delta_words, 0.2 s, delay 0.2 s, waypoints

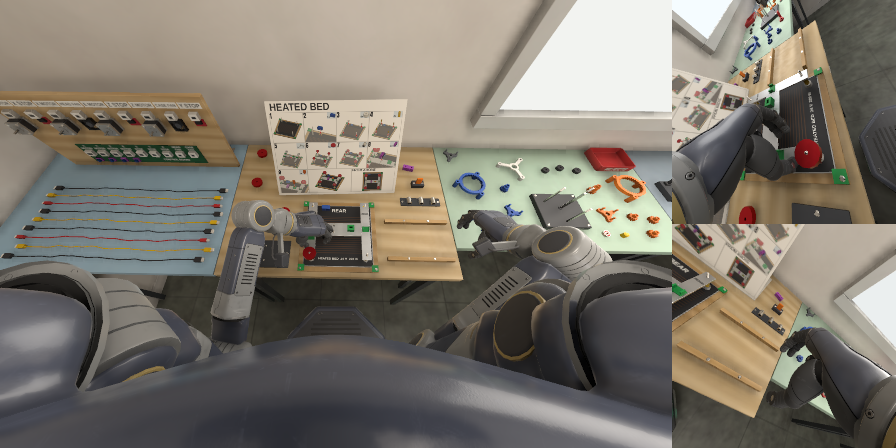R 340 532 226, 0 100 0, 0 0 100, 67, tips 15 5 124, 24 87 125, 6 88 125, -10 40 66, -21 40 59. L -63 623 257, 0 100 1, -94 0 -34, 40, tips 15 -21 124, 24 -76 125, 6 -76 125, -10 -41 65, -22 -39 60. Base. Head 0 63. Camera 685, 0 89 45, 100 0 0

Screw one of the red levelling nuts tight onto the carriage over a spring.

R near 1 cw 1 close 1t500500500i500500500m500500500r500500500l500500500 L left 18 near 28 tipaway 0 open 2t500503501i500501500m500501500r500500500l500500499 B500500500 E500500
